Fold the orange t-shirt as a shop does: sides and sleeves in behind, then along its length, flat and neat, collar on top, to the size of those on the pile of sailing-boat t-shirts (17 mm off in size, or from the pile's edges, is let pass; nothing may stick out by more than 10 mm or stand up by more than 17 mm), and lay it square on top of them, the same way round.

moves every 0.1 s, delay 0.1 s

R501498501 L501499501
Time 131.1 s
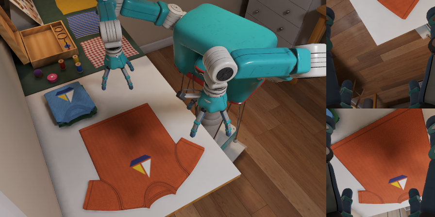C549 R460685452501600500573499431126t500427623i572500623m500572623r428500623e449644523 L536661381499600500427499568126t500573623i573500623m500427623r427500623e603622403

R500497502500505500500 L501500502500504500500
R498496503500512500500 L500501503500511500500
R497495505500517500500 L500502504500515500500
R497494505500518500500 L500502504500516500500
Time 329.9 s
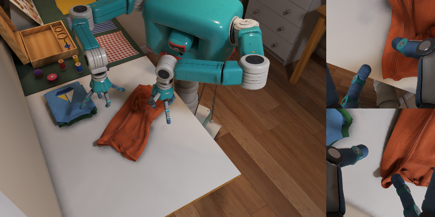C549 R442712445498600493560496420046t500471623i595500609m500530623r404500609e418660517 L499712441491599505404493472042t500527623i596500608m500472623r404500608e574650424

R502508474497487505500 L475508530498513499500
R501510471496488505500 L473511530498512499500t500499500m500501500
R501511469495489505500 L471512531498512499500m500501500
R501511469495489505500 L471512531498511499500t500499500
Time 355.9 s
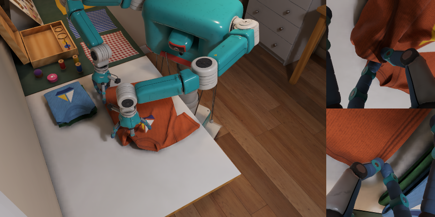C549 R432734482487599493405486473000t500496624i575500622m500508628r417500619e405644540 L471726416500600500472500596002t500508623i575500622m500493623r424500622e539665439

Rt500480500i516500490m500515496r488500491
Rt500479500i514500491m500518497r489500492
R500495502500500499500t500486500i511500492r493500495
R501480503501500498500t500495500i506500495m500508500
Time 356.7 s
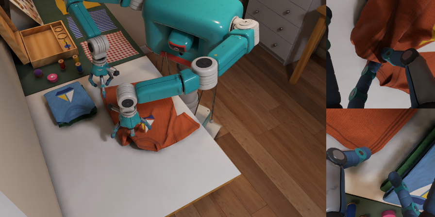C549 R433722484491600496404491473036t500475623i595500609m500524623r405500610e404639545 L471726416500600500472500596002t500508623i575500622m500493623r424500622e539665439

R518478517503500496500r498500498
R518478517503500496500
R516480515502500496500r498500498
R510487510
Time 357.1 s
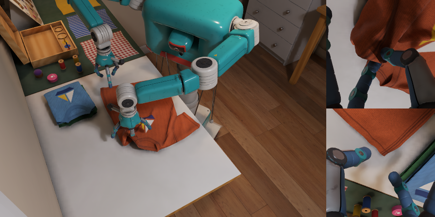C549 R441713491497600499404497472036t500475623i596500608m500525623r406500611e405634549 L471726416500600500472500596002t500508623i575500622m500493623r424500622e539666439

R504494504
hold
Rr498500498
R501501500
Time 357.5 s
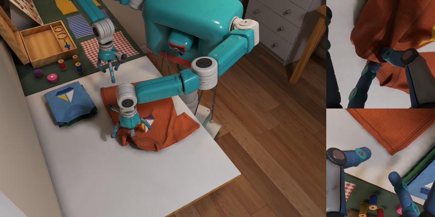C549 R443710493499600500404499472036t500475623i596500608m500525623r407500612e405632551 L471726416500600500472500596002t500508623i575500622m500493623r424500622e539666439

R504512500500501500500
R507524499500502500500r498500498
R509529499500503500500r496500496
R510529499
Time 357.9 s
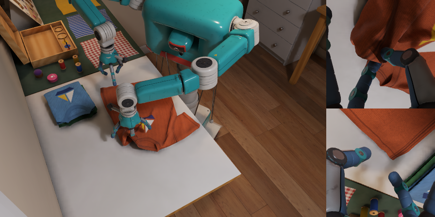C549 R445716493499600500404499474036t500475623i596500608m500525623r408500612e405635548 L471726416500600500472500596002t500508623i575500622m500493623r424500622e539666439

R510529499500502500500e503513481
R508529500500502500500e503513483
R505530500e501516486
R502529500e500518488
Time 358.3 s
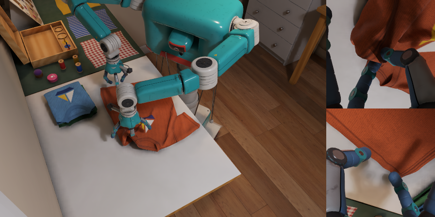C549 R449729492500600501403500477036t500475623i596500608m500525623r408500612e406641540 L471726416500600500472500596002t500508623i575500622m500493623r424500622e539665439

R501520501e500513492
R500509501e500505497 L501499501
R500503501
R500502500
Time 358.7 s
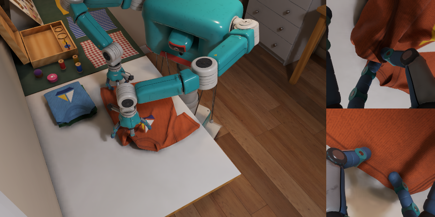C549 R449738492500600500403500477036t500475623i596500608m500525623r408500612e406646537 L471726416500600500472500596002t500508623i575500622m500493623r424500622e539666439

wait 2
R500501501m500501500
hold
R500500501t500504500m500496500
Rt500505500
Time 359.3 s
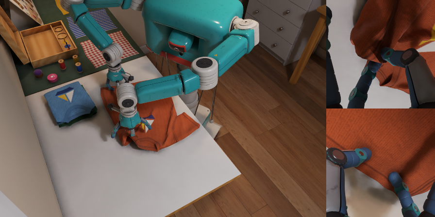C549 R449739492500600500403500477036t500476623i596500608m500525623r408500612e406646536 L471726416500600500472500596002t500508623i575500622m500493623r424500622e540666439

hold
Rt500504500m500496500
Rt500504500m500496500
Rt500504500m500496500
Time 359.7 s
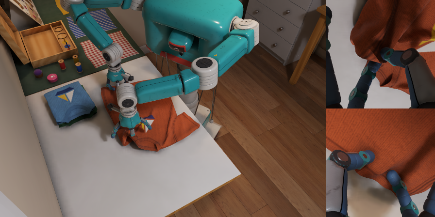C549 R449739492500600500403500477027t500481623i596500608m500521623r408500612e406646536 L471726416500600500472500596002t500508623i575500622m500493623r424500622e540666439

Rt500504500m500496500
Rt500504500m500496500
Rt500504500m500496500
Rt500504500m500496500
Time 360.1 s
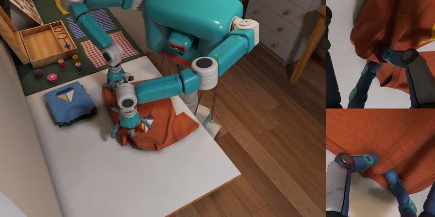C549 R449739492500600500403500477016t500486623i596500608m500516623r408500612e406646536 L471726416500600500472500596002t500508623i575500622m500493623r424500622e540666439

Rt500504500m500496500
Rt500504501m500496501
Rt500504501m500496501
Rt500504500m500496500
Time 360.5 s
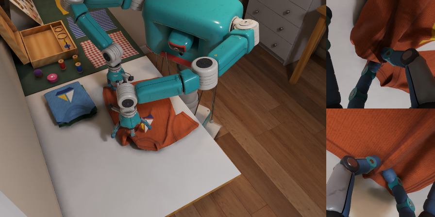C549 R449739492500600500403500477007t500491623i596500608m500512623r408500612e406646536 L471726416500600500472500596002t500508623i575500622m500493623r424500622e540666439

Rt500505500m500494500
Rt500506500m500494500
Rt500503499m500497499
Rt500506497i499500501m500492496r497500497
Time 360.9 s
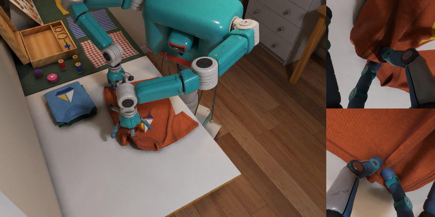C549 R449739492499600500403500477001t500494625i596500608m500509625r408500612e406646536 L471726416500600500472500596002t500508623i575500622m500493623r424500622e540666439

R500502501t500510494i497500503m500486492r499500499
Rt500511494i495500504m500484492r502500502
Ri495500504r504500503
Ri495500504r504500503
Ri495500504r504500503
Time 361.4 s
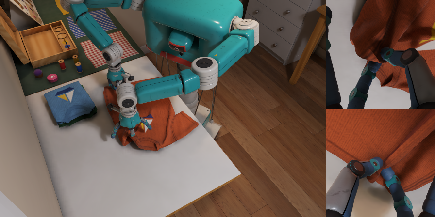C549 R449739492499600500403499477000t500495624i592500612m500508624r410500614e406646536 L471726416500600500472500596002t500508623i575500622m500493623r424500622e540666439

Ri494500504r504500503
Ri494500504
Ri494500504r502500501
Ri494500503
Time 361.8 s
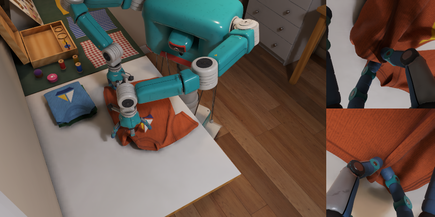C549 R449739492499600500403499477000t500494624i586500616m500508624r415500617e406646536 L471726416500600500472500596002t500508623i575500622m500493623r424500622e540666439

Ri494500503
Ri494500503
R501500501i495500503
R502493502500501499500 L502495498500501500500
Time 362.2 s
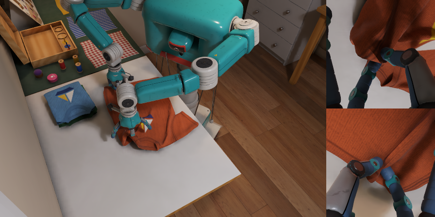C549 R449739492499600500403499477000t500494624i579500620m500508624r419500620e406646536 L471726416500600500472500596002t500508623i575500622m500493623r424500622e540666439

R504485502500501498500 L504492495500502500500
R506478502500501498500 L506489494500502500500
R507476503501501498500 L506488495500502500500
R511471503501501497500 L506483497
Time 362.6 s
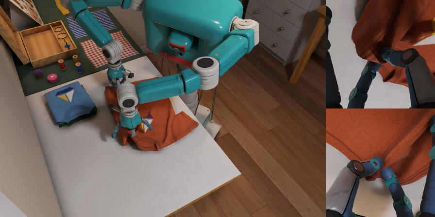C549 R450734493502600500402502478000t500494624i576500622m500508624r420500620e406643538 L472724415500600500474500597002t500508623i575500622m500493623r424500622e541664438

R516465504501500495500 L506477500
R519462505501500495500 L507473501
R520463505501500496500 L507473502
R522468505501500496500e506483502 L512476503
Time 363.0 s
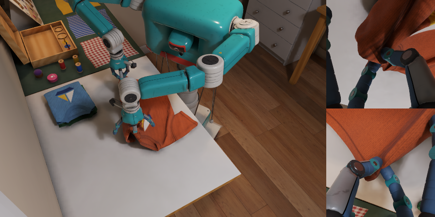C549 R456722494507600501402507479000t500494624i576500622m500508624r420500620e406637542 L475716414500600500475500597002t500508623i575500622m500493623r424500622e544659436

R523475506501500496500 L518480505
R525478506501500497500 L521481505
R525479506501500497500 L521483505
R524479506500500497500 L521483505
